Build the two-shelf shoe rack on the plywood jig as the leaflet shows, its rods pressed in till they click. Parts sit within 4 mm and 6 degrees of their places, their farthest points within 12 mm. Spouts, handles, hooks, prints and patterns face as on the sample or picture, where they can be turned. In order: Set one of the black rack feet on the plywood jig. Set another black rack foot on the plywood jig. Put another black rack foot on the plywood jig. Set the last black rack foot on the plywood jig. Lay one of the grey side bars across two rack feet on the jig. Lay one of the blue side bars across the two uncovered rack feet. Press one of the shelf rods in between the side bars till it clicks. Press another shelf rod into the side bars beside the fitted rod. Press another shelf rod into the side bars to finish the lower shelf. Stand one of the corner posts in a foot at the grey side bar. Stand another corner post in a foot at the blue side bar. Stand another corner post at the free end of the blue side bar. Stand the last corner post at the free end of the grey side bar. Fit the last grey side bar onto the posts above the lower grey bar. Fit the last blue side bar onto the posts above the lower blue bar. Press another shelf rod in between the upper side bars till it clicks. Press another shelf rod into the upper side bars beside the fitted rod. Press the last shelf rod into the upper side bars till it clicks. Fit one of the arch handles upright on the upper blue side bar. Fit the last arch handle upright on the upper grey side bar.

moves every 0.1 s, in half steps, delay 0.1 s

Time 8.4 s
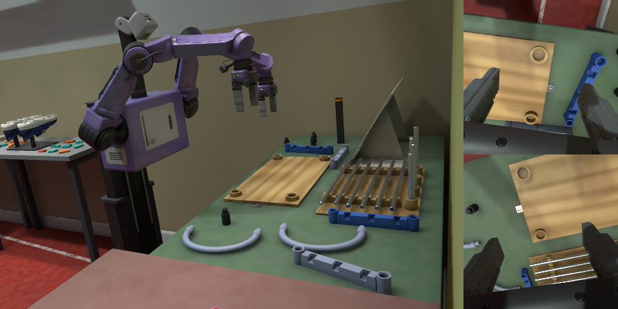C515 R508555597500600500550500587094e426501580 L532581697500600500550500587094e462493663

hold
R500494500 L500494500
R500482500e500482500 L500482500e500482500
R500466500e500464500 L500464500e500464500
R498448499e500448500 L500448500e500448500
R498434499e500444500 L498436499e496444501
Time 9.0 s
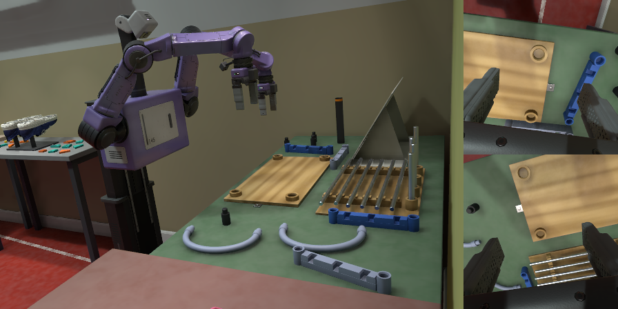C515 R508553597500600500550500587094e426499580 L532578697500600500550500587094e462491663

R498434499e500446500 L498434499e496444501
R500440500e500448500 L500440500e498446501
R500448500e500448500 L500446500e500448500
R500448500e500448500 L500450500e502448501
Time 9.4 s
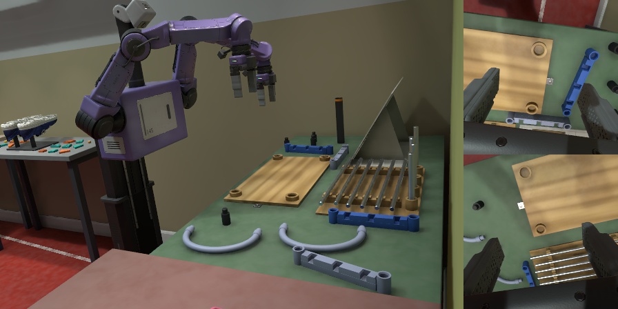C515 R508541597500600500550500587094e426488580 L532567697500600500550500587094e462479663

R500448500e500448500 L500450500e500448500
R500454500e500448500 L500456500e502450499
R500470500e500456500 L500468500e507458498
hold
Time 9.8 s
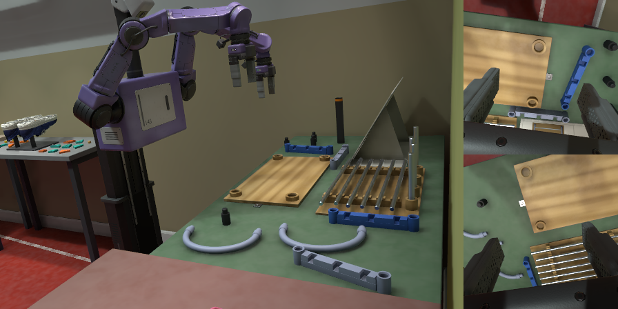C515 R508533597500600500550500587094e426481580 L532559697500600500550500587094e462473663

hold
L500500500
hold
hold
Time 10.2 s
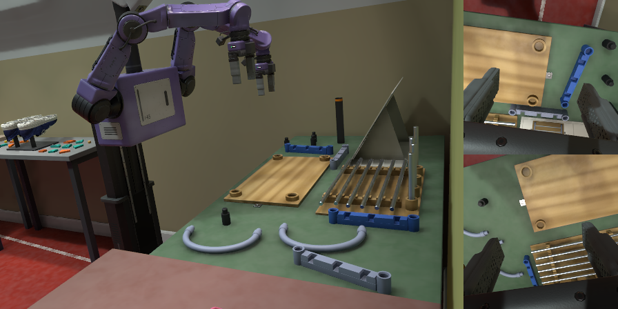C515 R508532597500600500550500587094e426478580 L532558697500600500550500587094e463470663

hold
R498498499 L498500499
L493504494501500504500
L483512485501500511500e502502501
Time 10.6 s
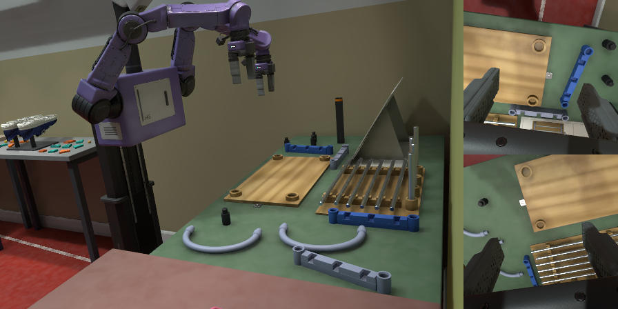C515 R508532597500600500550500587094e426478580 L532558697500600500550500587094e463470663

L469522475502502521500e506502502
L455530467506502531500e510502503
L440536461510502540500e515504500
L427538457515504545500e517506498
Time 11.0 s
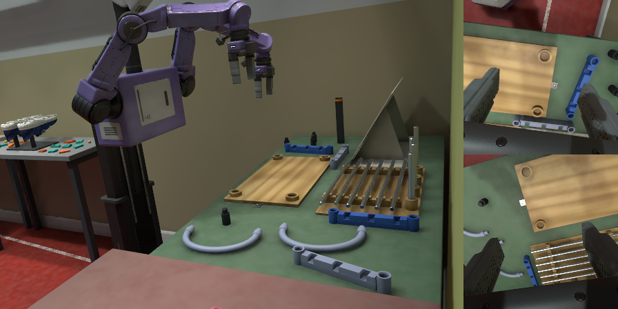C515 R508532597500600500550500587094e426478580 L528561693490600502550504586094e463470663

L415536456521506553500e517508498
L403530459530510558500e519508499
L400520464542512559500e521510498
L402506473553518556500e523510498
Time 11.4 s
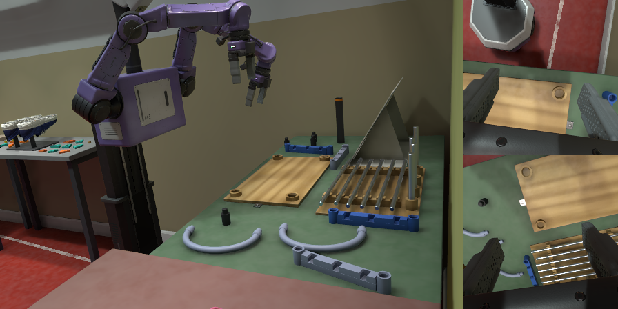C515 R508532597500600500550500587094e426478580 L512568685459590516551508585094e467472662

L412492482562526552500e525512499
L428478491571536542500e525512499
L450466493579548530500e527514499
L478460488581560514500e529514500
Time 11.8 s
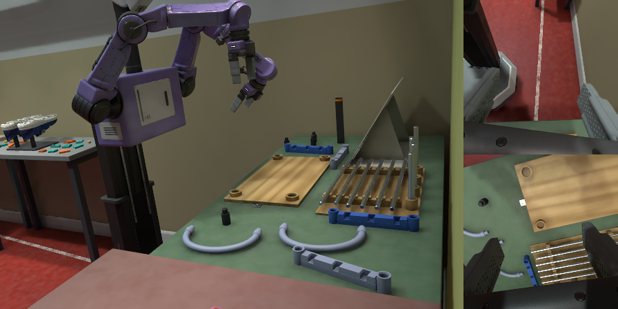C515 R508532597500600500550500587094e426478580 L498566682442562553564494577094e470474662

L504458476575570498500e532516503
L527466455561578481500e539516511
L535484433537580471500e551520524
L533508411507576469500e567526543
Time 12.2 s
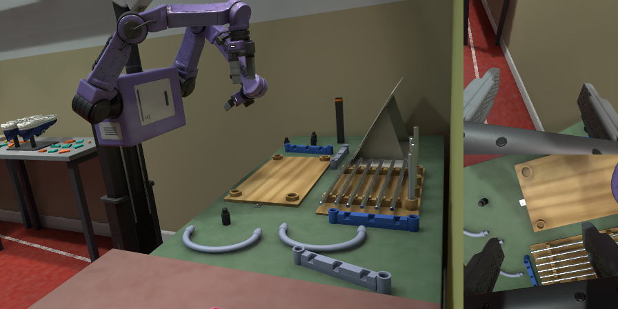C515 R508532597500600500550500587094e426478580 L497560679467534588585471544094e475476662

L518528397475562470500e583534566
L502538393449540476500e596548588
L491536396431518481500e598560605
L488524406421500487500e591570616
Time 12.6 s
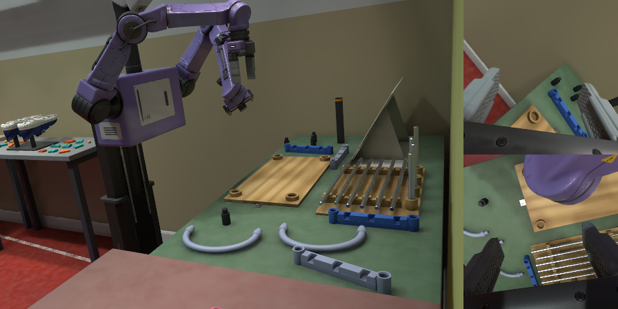C515 R508532597500600500550500587094e426478580 L501564660511545589589455512094e491483675

L494506415418486488500e579578621
L505488429418474488500e564582623
L518472443421464485500e548584621
L531460461426454484500e532584619
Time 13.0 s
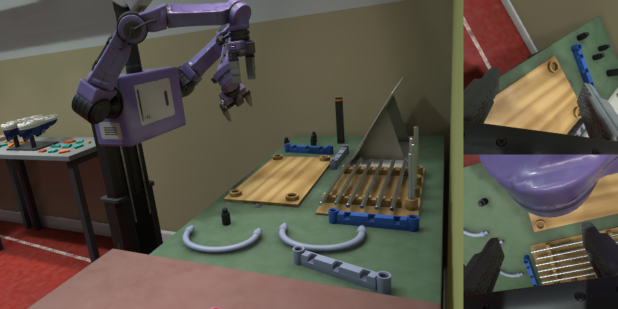C515 R508532597500600500550500587094e426478580 L501565646511579560583460538094e503496695

L544450477432448483500e519580613
L552446493438446485500e506576605
L558446510444446485500e495568594
L558448522452446485500e486560588
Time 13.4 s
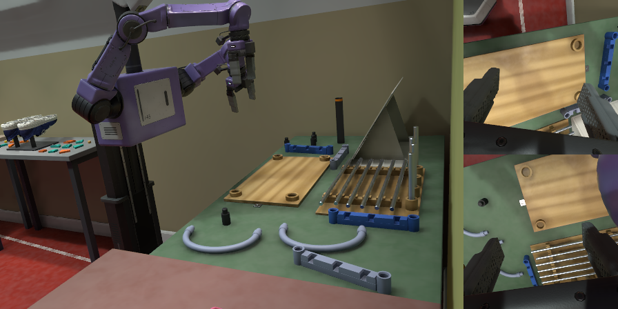C515 R508532597500600500550500587094e426478580 L507558642507595531567473569094e505506709

L556452530459448485500e481552578
L553456535464452486500e480548567
L546462535470458488500e478538556
L538468535478464490500e479528548
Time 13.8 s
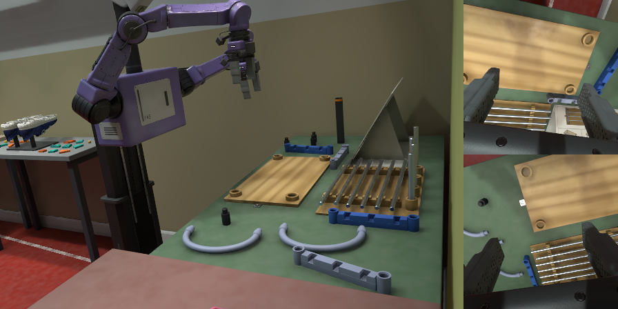C515 R508532597500600500550500587094e426478580 L516549646510599507540489591094e503516723

L529474529484472491500e482518535
L521482522489480495500e487514523
L511490513493488496500
hold
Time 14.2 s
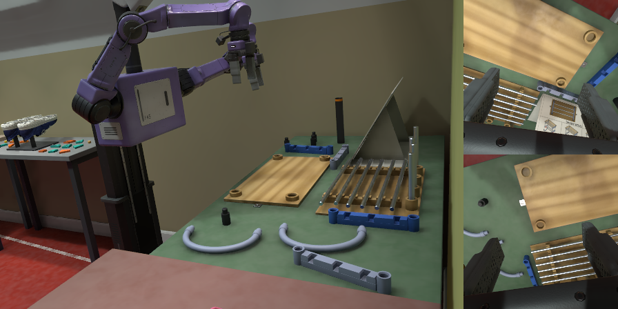C515 R508532597500600500550500587094e426478580 L522544652515599497521500598094e499520731

L502498501
hold
hold
hold
hold
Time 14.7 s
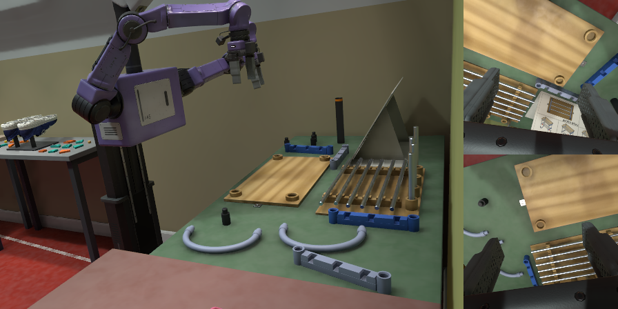C515 R508532597500600500550500587094e426478580 L523544652516599497520500598094e499520731

R497502497502498501500
R490504491503496503500
R482508483506492508500e497500464
R472514474509488511500e496502445
R462518465513484514500e493504426
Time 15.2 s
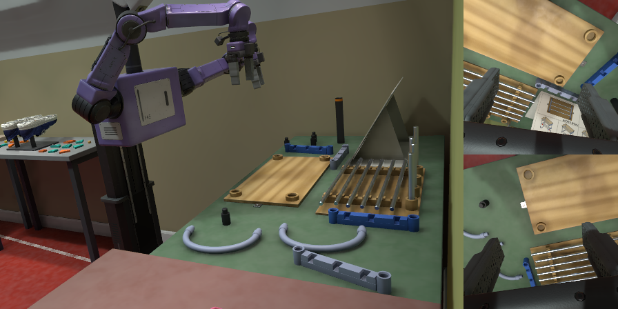C515 R506532595498600502547499588094e425478578 L523544653516599497520500598094e499520731

R452520456515480514500e487510411
R443520451517474515500e482516398
R436520445519470514500e476526384
R431520440520466510500e468534375
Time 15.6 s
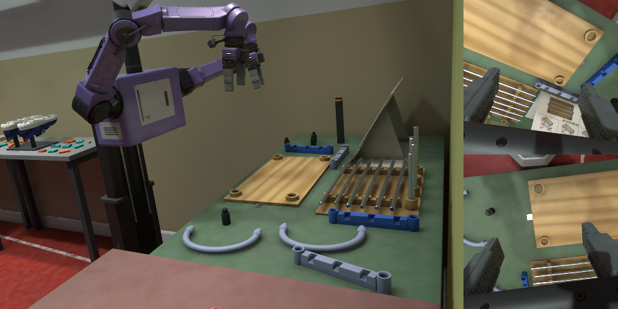C515 R497536587488599511534494594094e423480559 L523544652515599497520500598094e499520731

R429518433522464504500e459546369
R427516424519462499500e447556367
R425514417517462492500e436568371
R425512411512464487500e426576378
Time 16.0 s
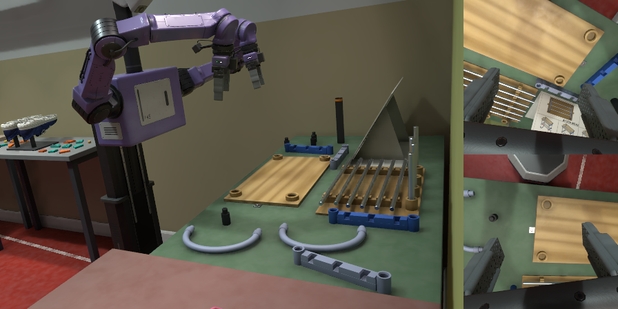C515 R485539575484597519513483598094e414488537 L523544652515599497520500598094e499520731

R426512405507468481500e415584388
R428510399504472478500e407586402
R428512398499478475500e400586417
R430512398493484473500e396584432
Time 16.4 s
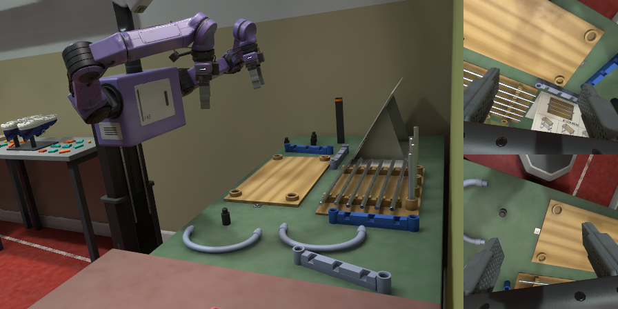C515 R473541559493598521494479598094e399503519 L523544652515599497520500598094e499520731

R432512399488488474500e398580447
R435510403484494475500e400572462
R439510411481496478500e403560476 L499500502
R443508422482500481500e414550487
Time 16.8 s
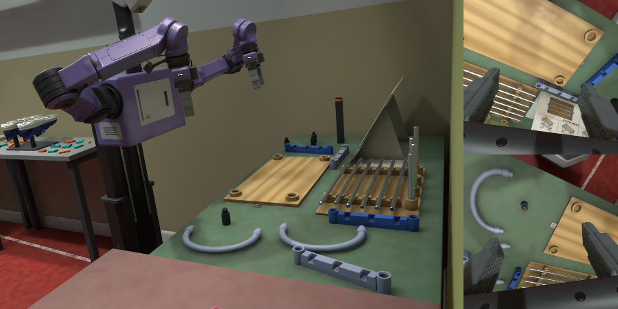C515 R463543544506599514487486598094e386513513 L523544652515599497520500598094e499520731

R450506434483502485500e427544493
R458504449484502489500
R469504462488502492500
R482502476
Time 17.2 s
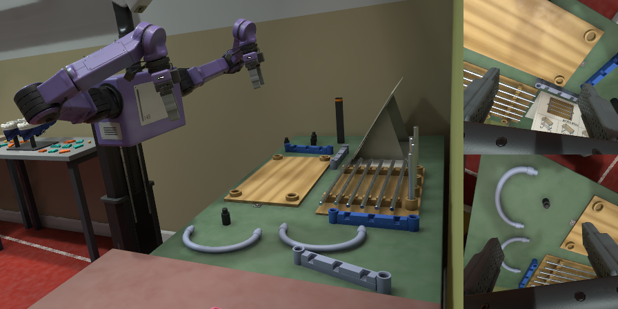C515 R454544533516599504486498599094e371521511 L523544652516599497520500598094e499520731

R491502489496502499500
hold
hold
hold
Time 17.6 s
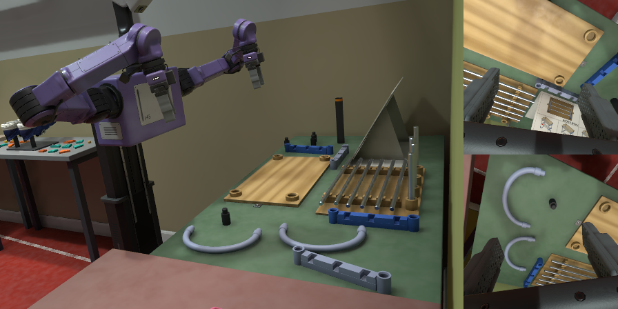C515 R453544531516599502487500599094e369522511 L523544653516599497520500598094e499520731

R507522504499496504460
R516548509498494506460
R529582514498492508468
R540602519498492508500e539528492
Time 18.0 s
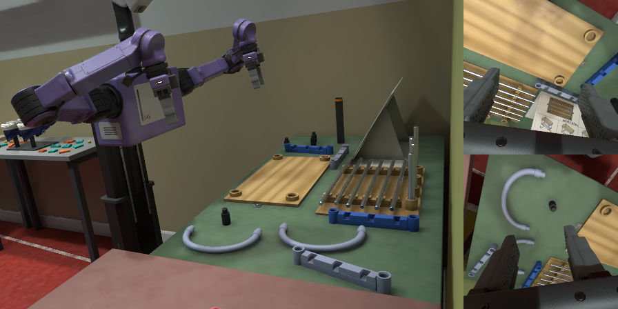C515 R455551533514599502485500599053e371523511 L523544653516599497520500598094e499520731

R546616523498492508500e546534492
R548622523496492505500
R548622523496494505500
R547622525497492503500
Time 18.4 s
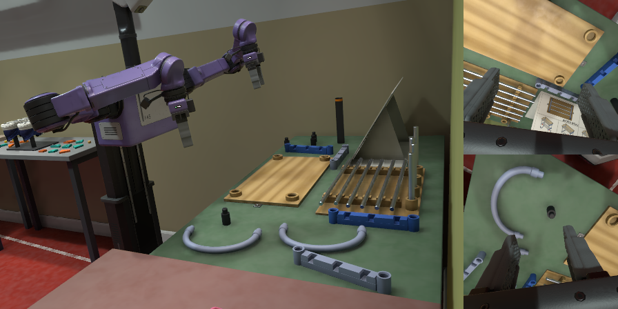C515 R463571536509600501480501598053e379528510 L523544652516599497520500598094e499520731

R547622525499492504500
R548624523499492504500e563542503
R548624523498492506500e564546507
R548626521498492506500e567554512
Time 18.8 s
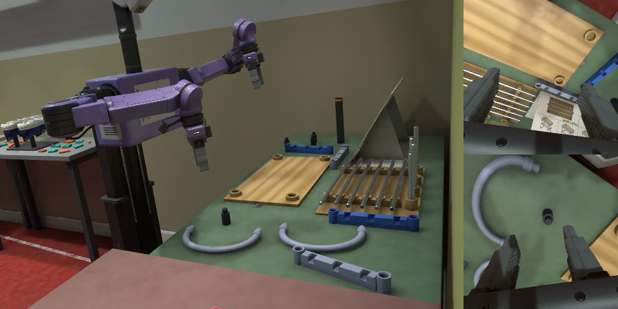C515 R470589540506600500476501597053e387532510 L523544653516599497520500598094e499520731

R546624521500492506500
R543620518500490506500
R535604516498490506500
R526584511499492504500
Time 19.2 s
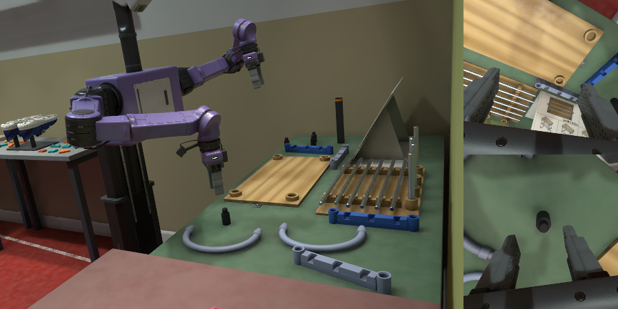C515 R478611543501600500470500596053e401542513 L523544652516599497520500598094e499520731

R517552507499494502500
hold
hold
hold
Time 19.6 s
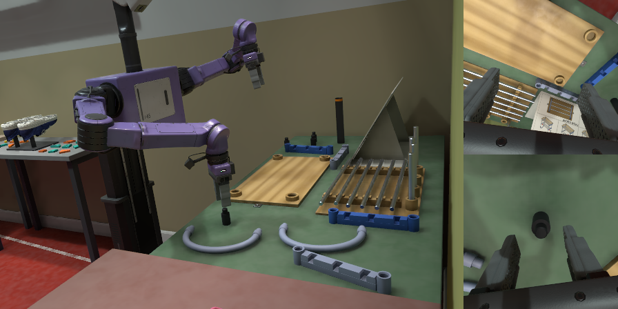C515 R480618544500600500468500595053e404545514 L523544653516599497520500598094e499520731

hold
hold
R500522500e499518502
R500544500
R499560502500502500500
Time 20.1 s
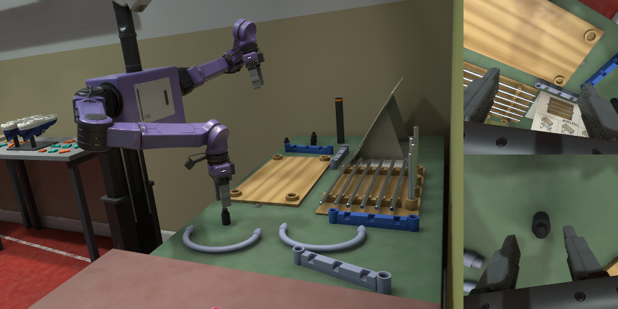C515 R480620544500600500468500595053e404547515 L523544653516599497520500598094e499520731

R500558500
R500550500
R500540500
R500524500
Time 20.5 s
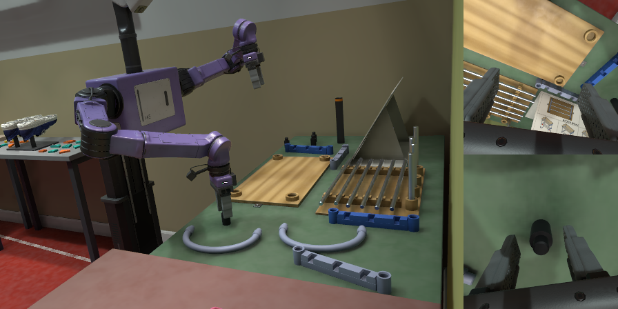C515 R481628544500600500469500595053e405550516 L523544652515599497520500598094e499520731

hold
hold
hold
R500500500500500500460
